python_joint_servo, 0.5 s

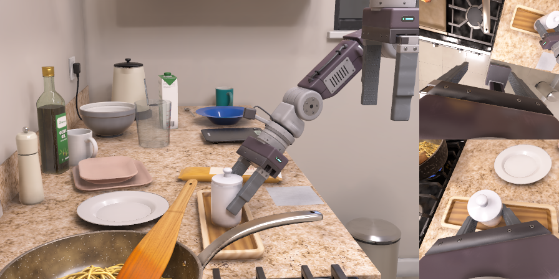R joints -20 83 46 0 9 0, 700 45 54, 63 23 -74, 34 -94 0, 60. L joints 12 32 74 0 74 -12, 483 278 300, 0 0 -100, 0 -100 0, 110. Torso joints 825. Camera 802 1035 447, -6 -97 -25, -100 7 0
right.servo_j([-0.349, 1.444, 0.808, 0.001, 0.151, -0.005])
right.gripper.move(0.060)
left.servo_j([0.211, 0.560, 1.298, 0.000, 1.283, -0.212])
left.gripper.move(0.110)
torso.move(0.825)

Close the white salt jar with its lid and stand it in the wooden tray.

right.servo_j([-0.349, 1.430, 0.827, -0.007, 0.147, 0.003])
right.gripper.move(0.049)
left.servo_j([0.212, 0.559, 1.299, 0.000, 1.283, -0.212])
